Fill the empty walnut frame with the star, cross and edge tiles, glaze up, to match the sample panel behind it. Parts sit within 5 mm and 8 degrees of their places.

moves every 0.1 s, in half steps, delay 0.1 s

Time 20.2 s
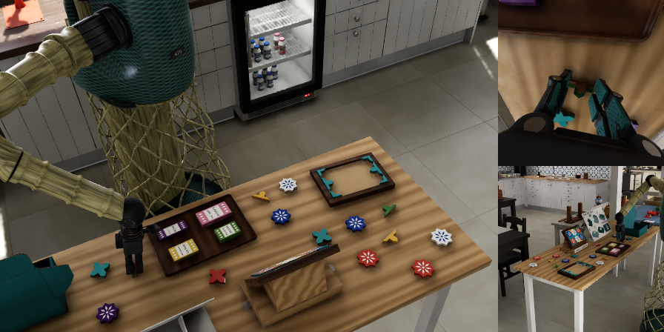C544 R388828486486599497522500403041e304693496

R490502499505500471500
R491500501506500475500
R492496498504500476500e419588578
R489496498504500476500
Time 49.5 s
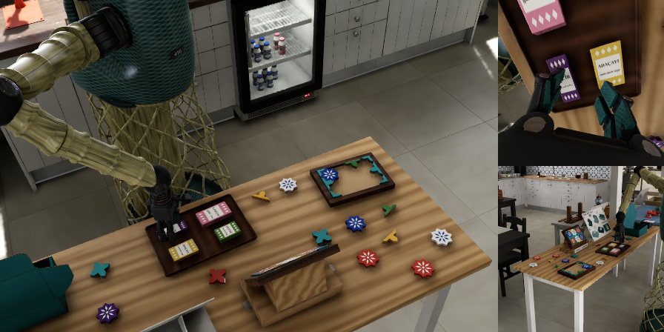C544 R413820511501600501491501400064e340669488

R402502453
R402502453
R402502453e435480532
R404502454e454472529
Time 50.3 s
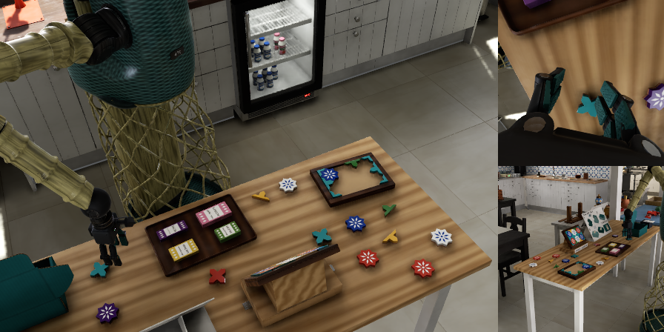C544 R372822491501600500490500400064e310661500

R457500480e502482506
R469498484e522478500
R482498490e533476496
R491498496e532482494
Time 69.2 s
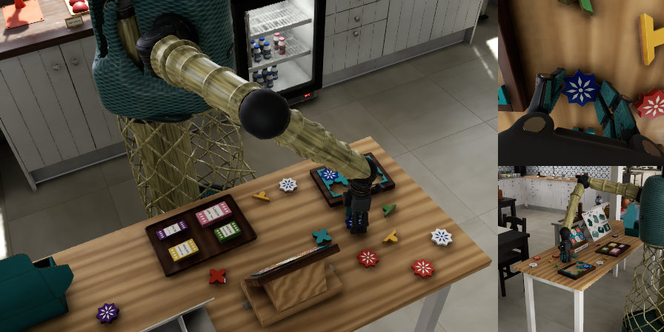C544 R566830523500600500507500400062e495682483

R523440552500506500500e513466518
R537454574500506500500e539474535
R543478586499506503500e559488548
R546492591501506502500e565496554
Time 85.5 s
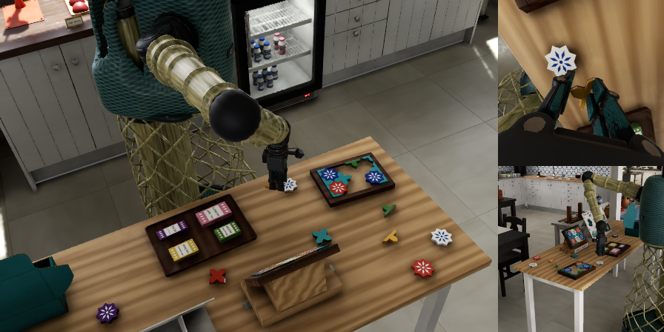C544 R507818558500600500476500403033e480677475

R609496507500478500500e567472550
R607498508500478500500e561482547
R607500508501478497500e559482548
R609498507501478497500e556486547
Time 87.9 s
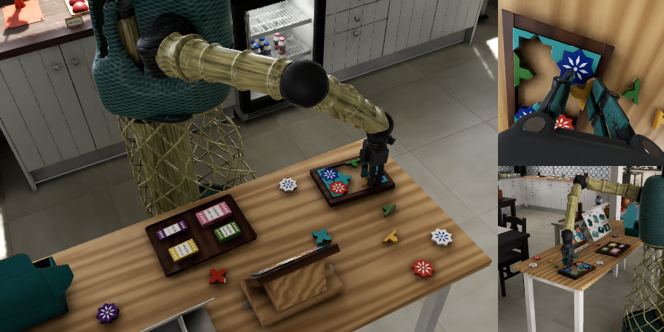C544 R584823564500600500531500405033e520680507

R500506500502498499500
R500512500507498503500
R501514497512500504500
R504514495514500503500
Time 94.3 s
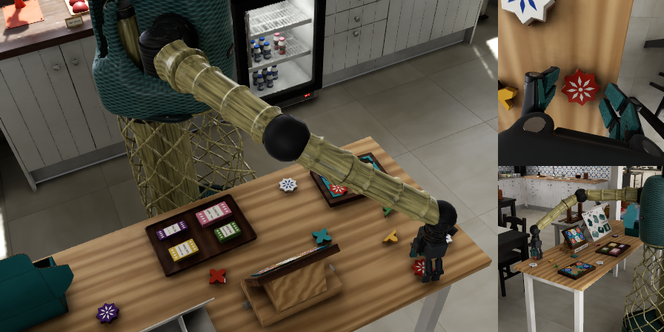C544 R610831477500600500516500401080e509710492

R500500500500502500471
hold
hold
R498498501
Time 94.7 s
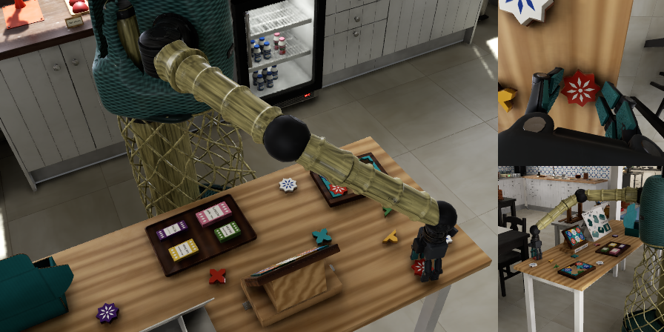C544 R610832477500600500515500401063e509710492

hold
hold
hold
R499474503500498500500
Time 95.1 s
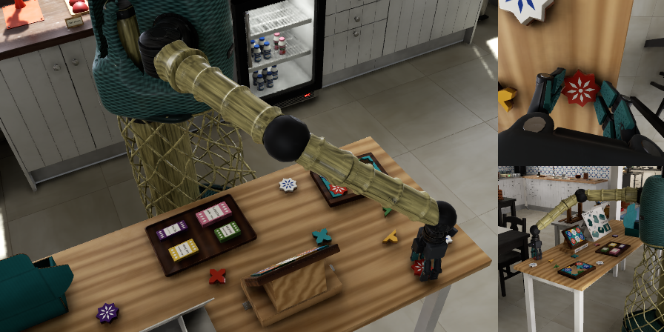C544 R610832477500600500515500401062e509710492

R498450511500494500500
R491434539500490500500
R485436569500488500500
R479456594500486500500e484444489
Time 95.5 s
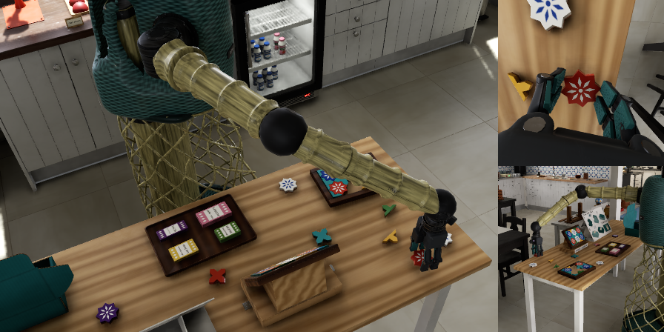C544 R609822482500600500520500402062e507702489

R476478608501484502500e493460497
R474496611501484502500e503470505
R475498613501484502500e509472511
R473500614501486502500e514476515
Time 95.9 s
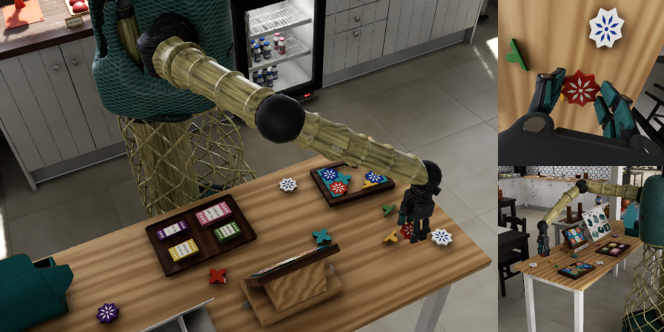C544 R604818504500600500531500405062e505692489

R475496613500486500500e516472518
R475498613501484502500e521478522
R475500613501484502500e522482524
R475500610501484502500e524480527
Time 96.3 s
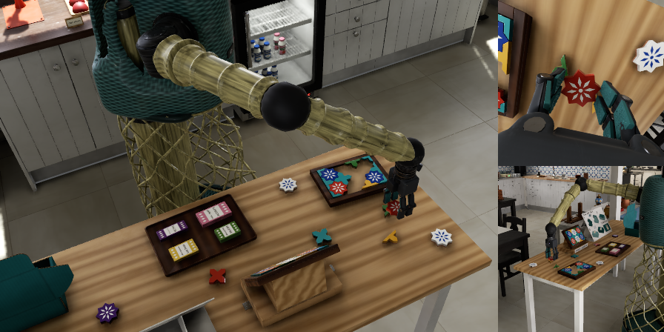C544 R598817529500600500542500409062e508686493

R474500611500484500500e529484531
R475498613500486500500e532484536
R475498613501486502500e535486540
R478498607501486502500e532486539
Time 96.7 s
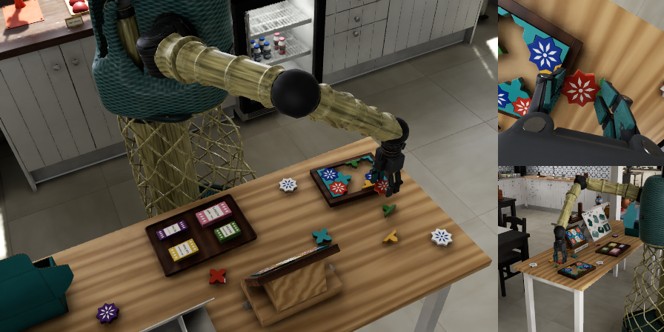C544 R592818553500600499552499414062e515682500

R478498599500486500500e532490539
R479500589500488500500
R480502581502488499500
R485506569501490502500
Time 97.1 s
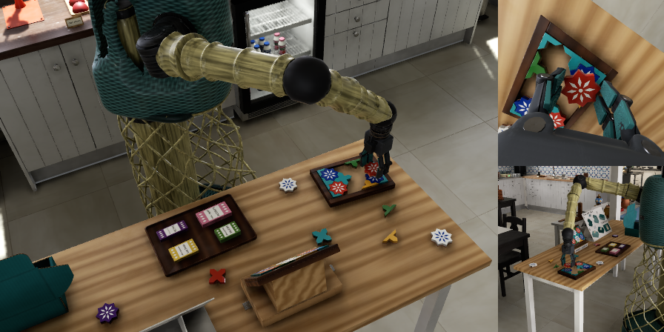C544 R587818573500600499560499420062e522680509

R487508558501492502500e523508528
R490512547500492500500e518514521
R492516536e515510519
R494516525502496499500
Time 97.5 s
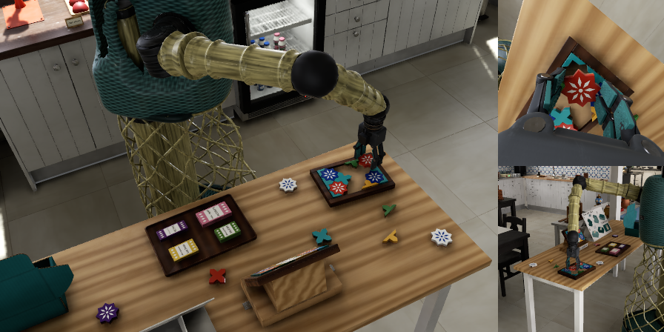C544 R584820585500600499565500424062e527680516

R497516514
R499512503
R500508500
hold
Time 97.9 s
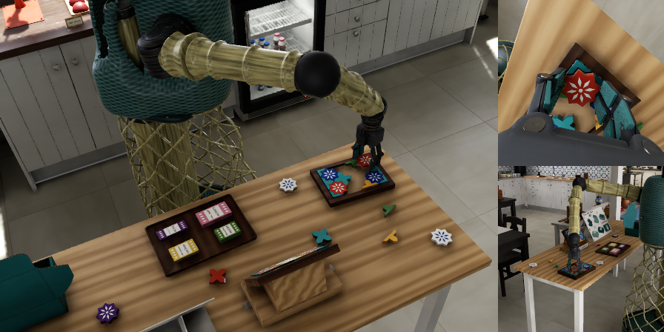C544 R584823587500600500566500425062e529682518

hold
hold
R497500499494500490500
R497502499487502480500
R498502504490500480500e509476522
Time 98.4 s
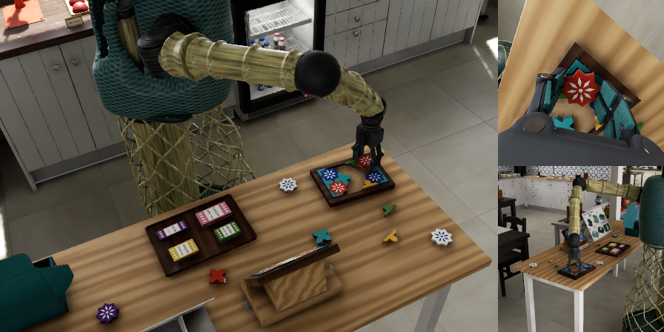C544 R584824587503600499566497425062e529681519

R498502504495500489500
R499504498
R499504498
R497502502
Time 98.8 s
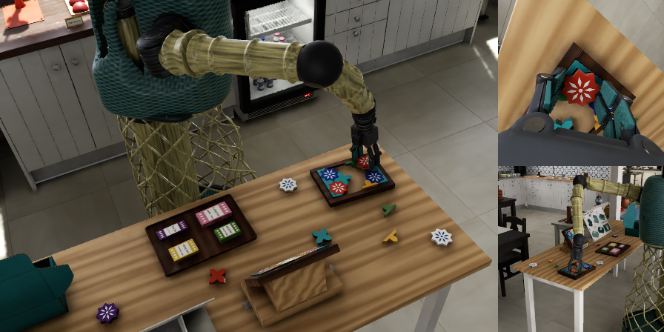C544 R583824588512599494565487425062e531678522

R494500506
R496500505500500504500
R500502500504500510500
R503506498507500515500
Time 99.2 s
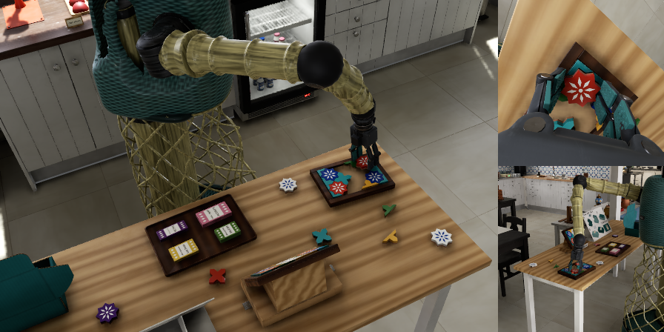C544 R583825588511599494565488425062e531679523

R504508500510500515500
R503506501508500512500
R502506499504500507500
hold
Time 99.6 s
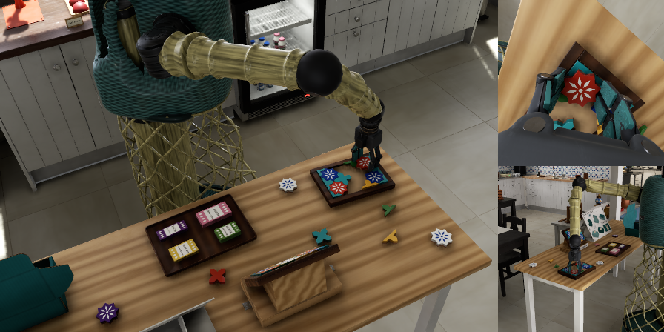C544 R583826588501600500565499424062e530683520

hold
R502504499500500500510
R502502499500500500508
R500502500
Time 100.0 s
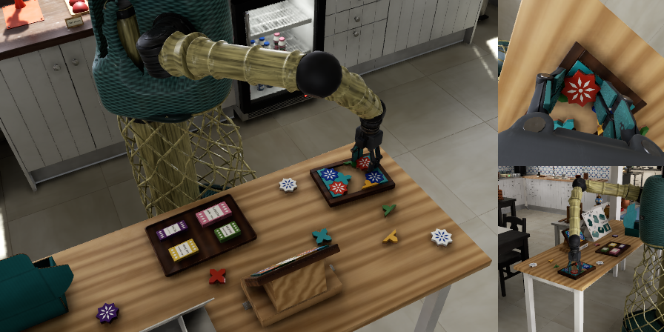C544 R583827588500600500565500424067e530684520

hold
hold
hold
R501480497
R502462489500498500479
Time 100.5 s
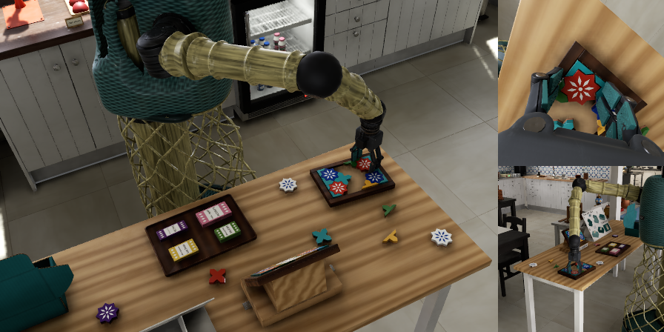C544 R583827588500600500565500424071e530684520

R510458460500496500500e474482467
R517470430501496502500e464494451
R524488407501496502500e462502448
R525502401500494500500e463510450
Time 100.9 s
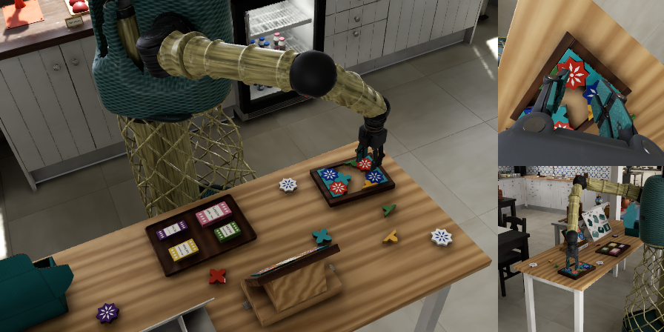C544 R586819579500600500567500426050e525680513

R523508402500494500500e466516453
R524508407500494500500e470518460
R520508416e474518467
R517508425497496499500e478514473
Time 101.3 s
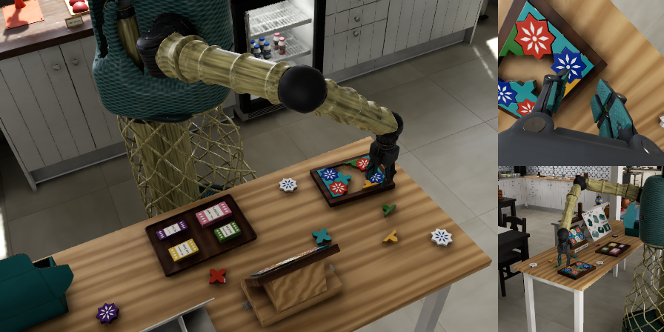C544 R591820558499600501570501429050e518683503

R514508439e482512479
R514504451499498498500
R510502463500498500500
R508502471
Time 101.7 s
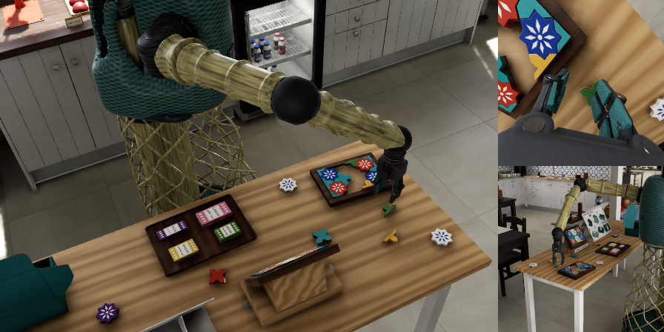C544 R595822545500600500572500430050e514687498

R504502481
R502500489
hold
hold
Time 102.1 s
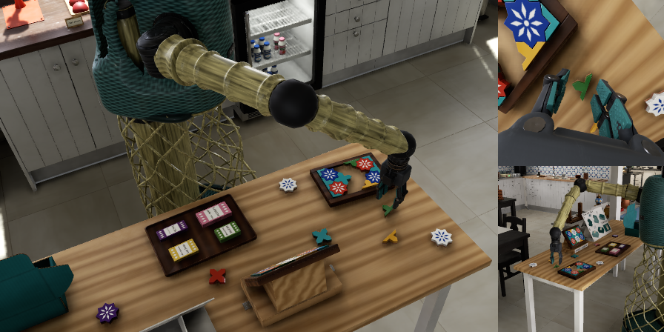C544 R596822540499600500572501431050e513687497

hold
R502514499
R501528497500498500500
R499532498
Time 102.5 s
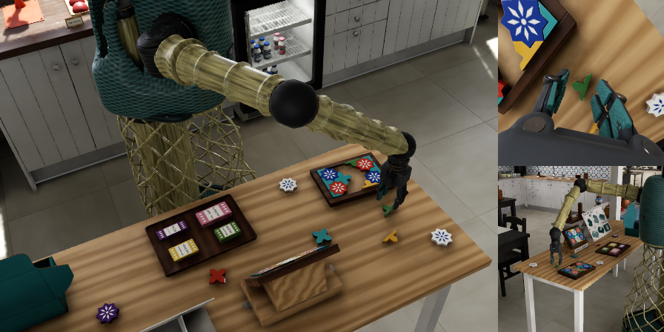C544 R596824539499600500572500431050e513688497

R501526497e503518501
R502520499e502520499
R500516500
R498510501
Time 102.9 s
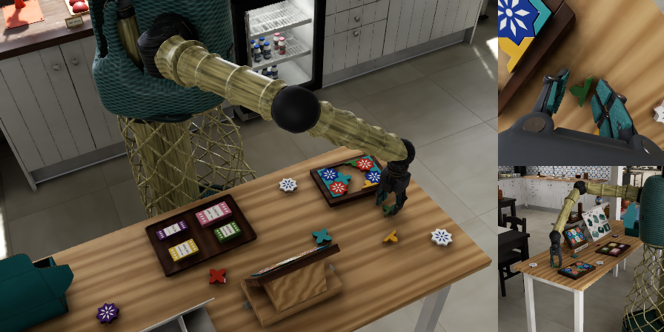C544 R596830539499600500573501431050e515692498

R500504500
hold
R501500502499500498471
hold
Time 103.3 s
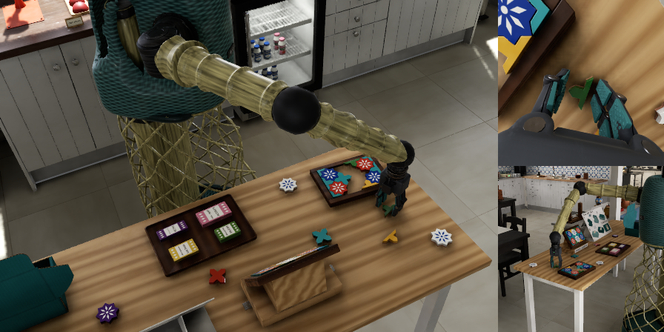C544 R596831539500600500573500431050e515693498

R498500501500500500500
R498498501
hold
hold
hold
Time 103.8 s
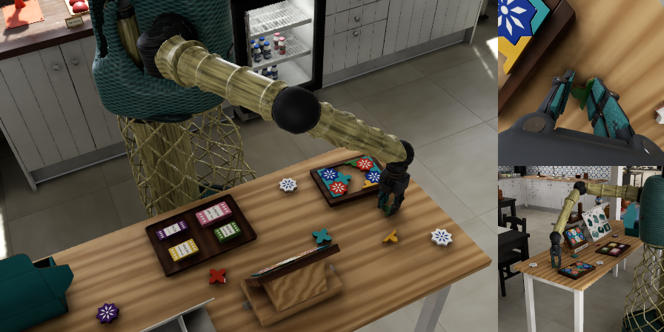C544 R596831539500600500573500431033e515693498

R498478501500504500500
R494454506500508500500
R475440521500518500500e482450490
R451442536500528500500e479446490
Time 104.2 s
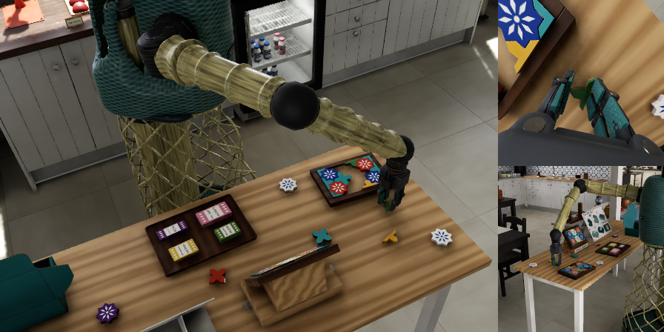C544 R595825540500600500569500428033e514689497

R437458547501532502500e482448495
R432478550499532503500e492460503
R434496549499530503500e495470503
R441502545501526502500e499478506
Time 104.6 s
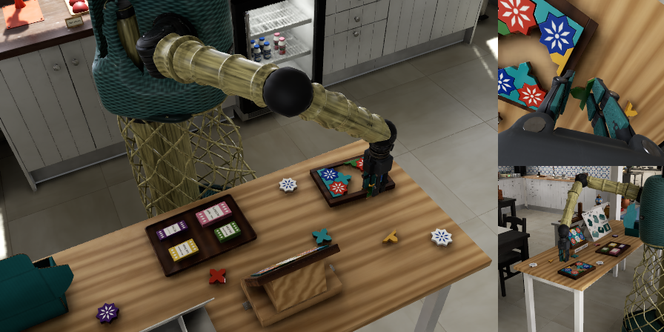C544 R582817549500600499551499414033e510678496

R449506539501522502500e500486504
R459508533500518500500
R465514527501516502500
R472516520501512502500
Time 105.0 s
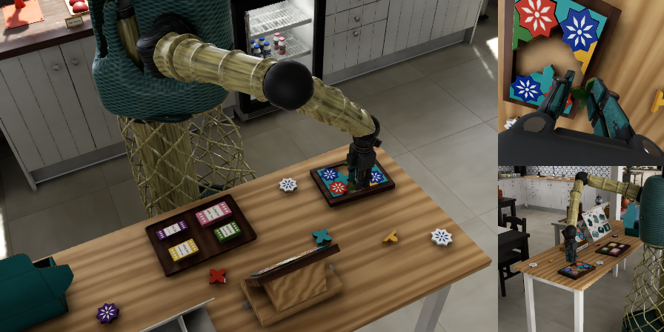C544 R571819557500600500537500407033e510674498

R484516512500508500500
R492516505
R497512502
R500508500
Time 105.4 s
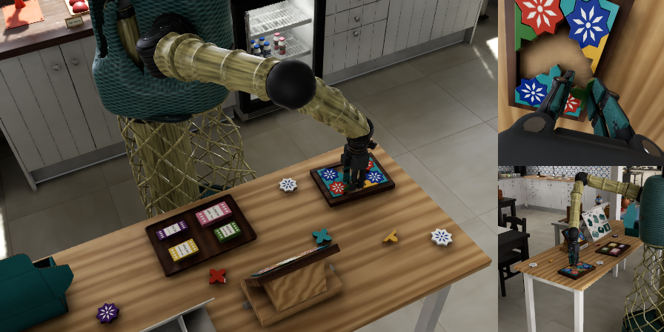C544 R568822559500600500532500405033e512675499

hold
hold
hold
R501502502
R501506502
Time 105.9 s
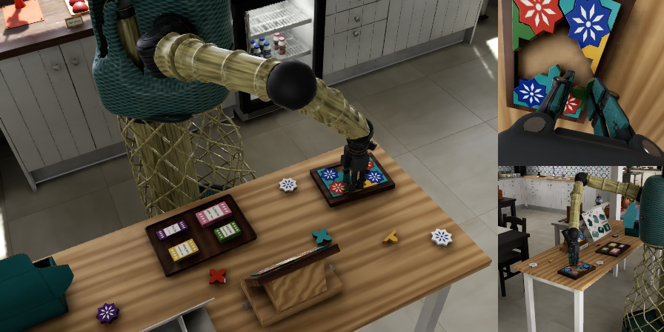C544 R568823559500600500532500405033e512676499

R502510499507500503500
R501514497512500504500
R500514496514500503500
R498516494513500501500
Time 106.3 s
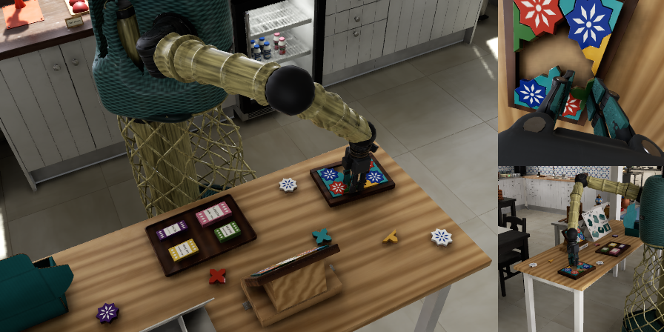C544 R569824559497600505532506405033e511678497

R497516495
R498514497503500501500
hold
hold
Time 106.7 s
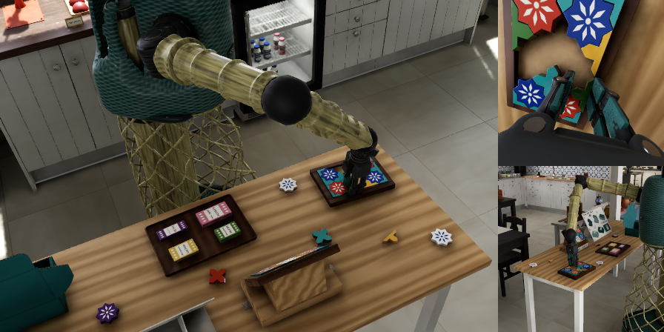C544 R568826558496599510532511406033e509682494

hold
hold
R500502500e498506497
hold
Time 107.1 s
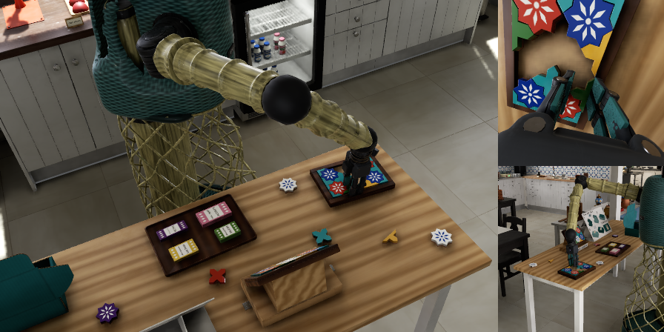C544 R568826558496599510532511406033e509682494

hold
R500502500500500500510
R500502500500500500505
hold
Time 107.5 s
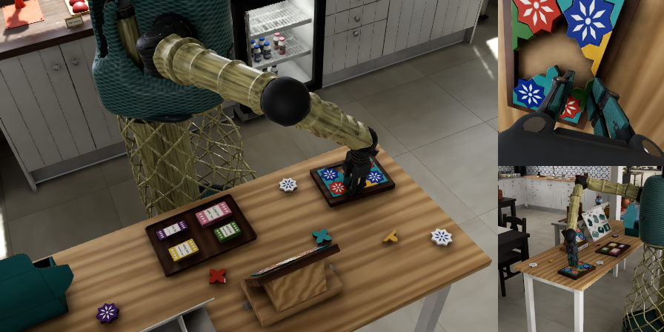C544 R568826558496599510532511406036e509683493

hold
R499502503
hold
hold
R496480498
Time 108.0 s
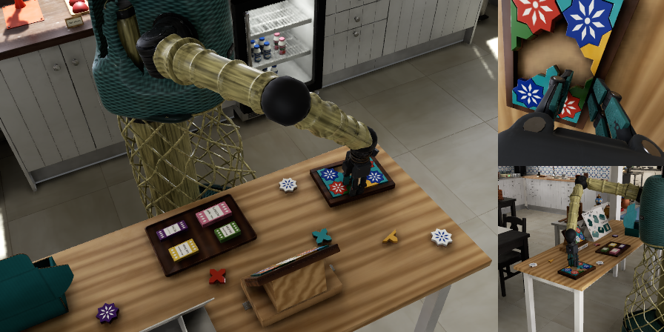C544 R568826558497599510532510406038e509683494

R490460488500500500527
R473458461497500499500e454466468
R452472431494500499500e436472455
R440490413494502499500e428480451
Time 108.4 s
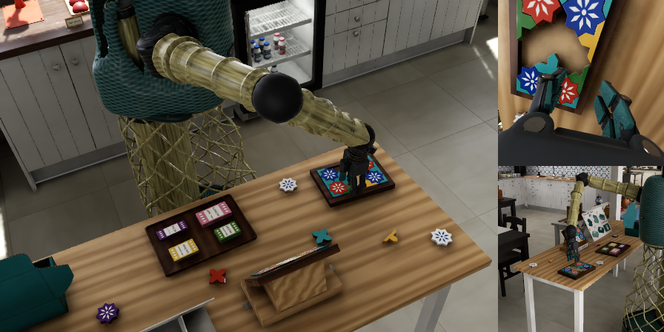C544 R564820552497600508532509406065e504678490

R438502409494502499500e427488452
R439510411494502499500e429496455
R439510411494502499500e428498458
R443508418494502499500e431498463
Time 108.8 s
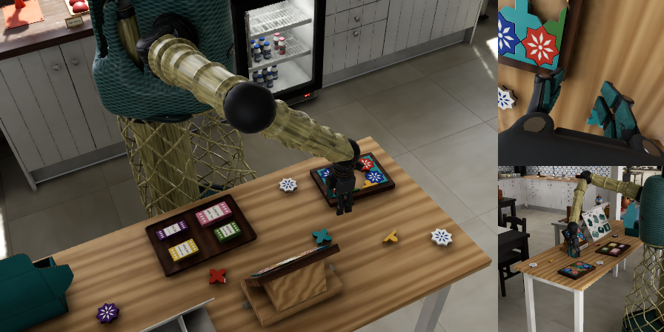C544 R551820532499600505531505405065e488675480

R448508426494502499500e437500469
R458508437496500500500e450498477
R466506450496500500500e457502480
R475504464
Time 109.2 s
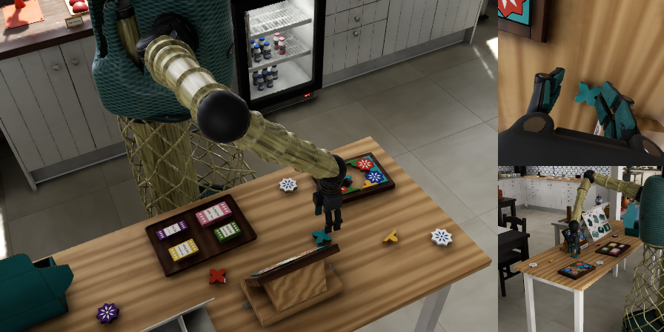C544 R541822516500600502530502405065e474675472

R480502472
R488500481
R494500490
hold
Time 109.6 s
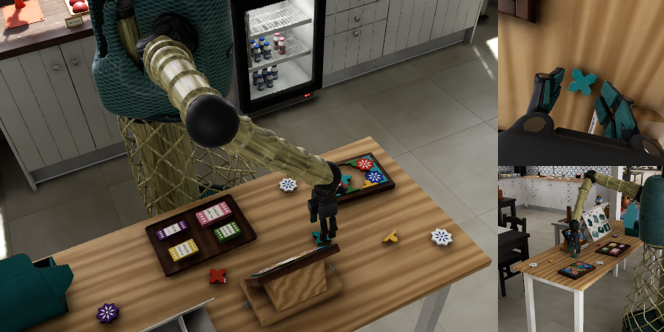C544 R537822511500600501530501405065e467675469

R498500501
hold
hold
R500514500
R500528500
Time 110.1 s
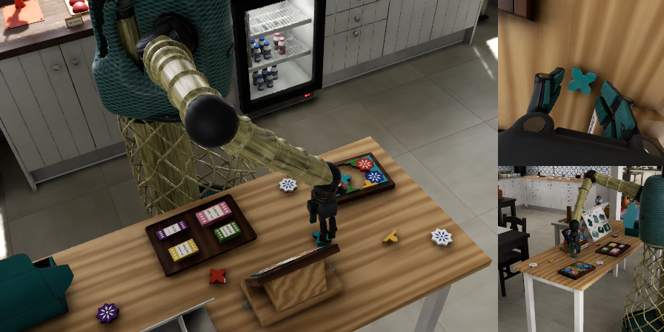C544 R537823510500600501530501405065e467675469

R500532500
R502526499e513516501
R500520500e507516500
R500514500e508510502
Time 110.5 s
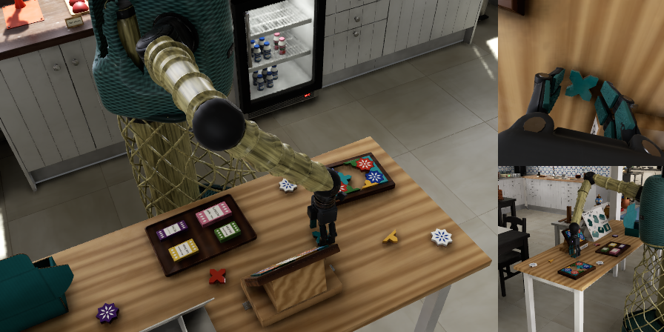C544 R537829510499600501530501405065e470678470

R500508500e506506501
R501504502e499504498
hold
hold
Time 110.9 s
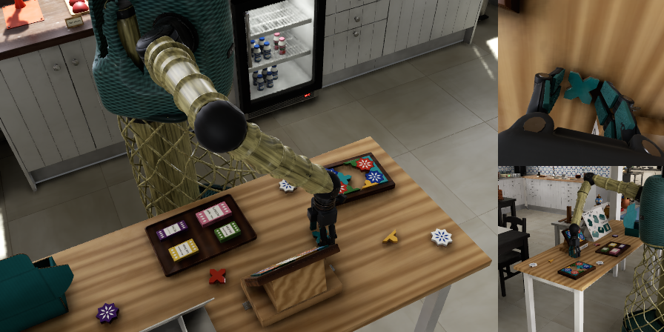C544 R537831510500600501530501405065e471680470

R500498500497500499471
hold
R499500503500500500500
hold
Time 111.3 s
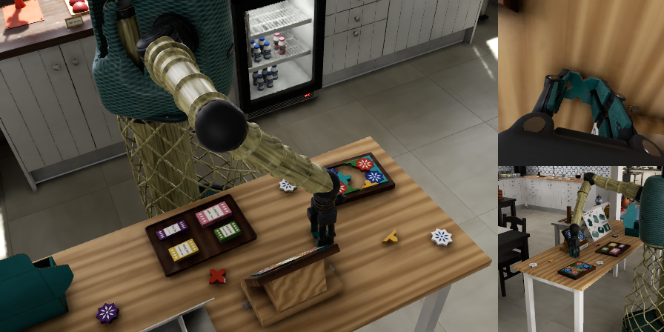C544 R537831510500600500530500405047e472680470

hold
hold
R502476503500496500500
R506450510500492500500
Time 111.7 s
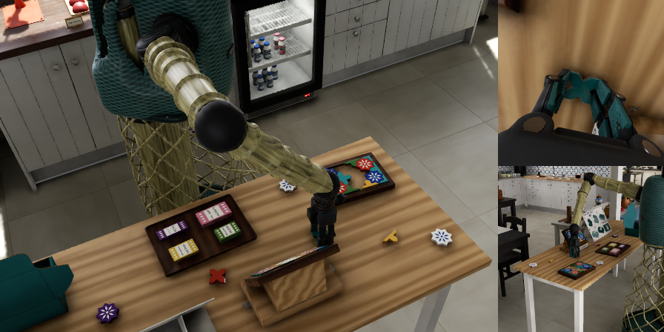C544 R537831510500600500530500405048e472680470

R520438535500482500500e504466510
R536442560498474501500e533468522
R553460583498470501500e565476535
R559482593500468500500e587490547
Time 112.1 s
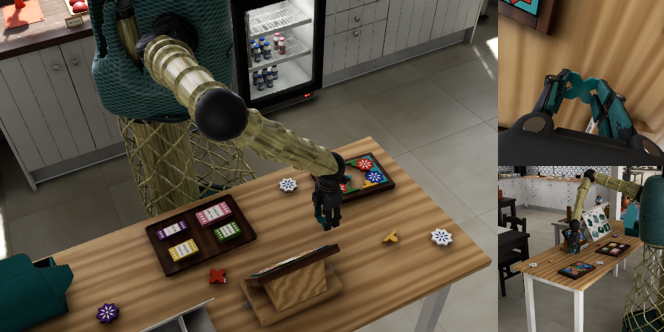C544 R543819519500600500544499410048e473673472

R559496597500468500500e592498551
R561498596502468499500e588502553
R559498597502468499500e586504557
R559498597500468500500e582506559
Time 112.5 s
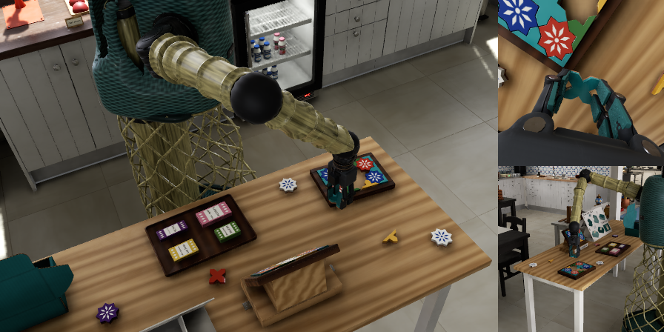C544 R555818540500600500564500423048e492672483

R559500593500470500500e578512559
R556498588502472499500e570512558
R548500579502474499500e559512552
R542500570502478499500e548510545
